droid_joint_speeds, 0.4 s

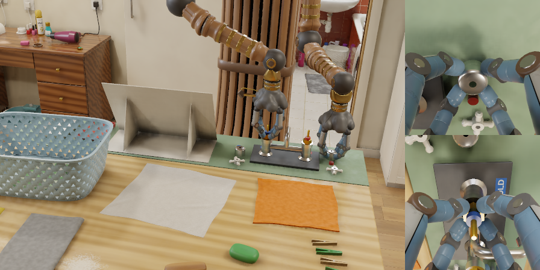R joints -2 57 -103 74 60 -70 -55, 522 190 103, 0 0 -100, -76 65 0, 22, tips 0 -19 178, 21 0 179, 1 23 179, -22 1 178. L joints 2 -6 23 96 3 -91 -63, 446 432 27, 0 0 -100, -79 62 0, 34, tips 0 28 178, 28 0 178, 1 -25 178, -25 0 179. Torso joints 619. Base. Camera 2168 462 899, -85 -27 -44, -32 95 2

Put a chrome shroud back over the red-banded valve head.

[0.04, -0.22, 0.30, -0.01, -0.25, -0.21, 1.77, 0.96, 0.002, -0.001, 0.000, -0.003, 0.003, -0.002, 0.001, 0.000, -0.003, 0.000, 0.000, 0.000, 0.00, 0.00, 0.00, 0.00, 0.00, -0.01, 0.00, 0.90, 0.000, 0.000, 0.000, 0.000, 0.000, 0.000, 0.000, 0.000, 0.000, 0.000, 0.000, 0.000, -0.003, 0.000, 0.000, 0.000]
